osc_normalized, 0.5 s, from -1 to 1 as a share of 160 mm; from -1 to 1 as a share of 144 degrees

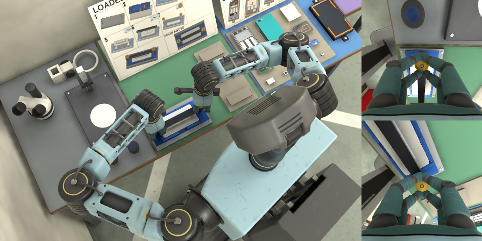R 340 -119 868, 0 1 -100, 72 -69 -1, 0, tips 20 -3 131, 19 4 130, -19 5 130, -19 -1 129. L 388 59 867, 0 1 -100, 97 -26 0, 0, tips 19 1 129, 19 -5 129, -19 -2 129, -19 4 130. Base. Camera 24 297 2151, 24 -24 -94, -69 -72 1

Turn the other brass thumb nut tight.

[0.000, 0.003, 0.000, -0.001, -0.001, -0.232, 0.99, -0.001, -0.125, 0.036, 0.000, 0.154, 0.053, 0.000, 0.142, 0.054, 0.000, -0.148, 0.052, 0.003, -0.003, -0.001, -0.001, 0.001, -0.234, 0.94, 0.000, 0.112, 0.027, 0.000, -0.128, 0.049, 0.000, -0.140, 0.053, 0.000, 0.135, 0.049, 0.000, 0.000, 0.000]
